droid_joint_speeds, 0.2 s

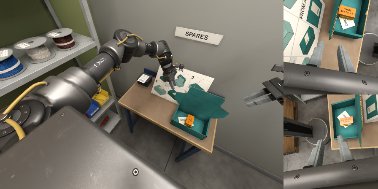R joints 109 25 -122 61 -67 59 -142, 607 -224 388, -24 50 -83, 97 13 -20, 31. L joints 92 15 -119 54 -41 38 -125, 679 120 239, 0 -50 -87, -100 -1 0, 30. Torso joints 930. Base. Camera 116 40 771, 54 34 -77, 53 -85 0

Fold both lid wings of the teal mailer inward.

[-0.24, -0.21, -0.34, -0.49, 0.36, -0.26, -0.02, 0.72, 0.00, 0.00, 0.00, 0.00, 0.00, 0.00, 0.00, 0.72, 0.000, 0.000, 0.000, 0.00]
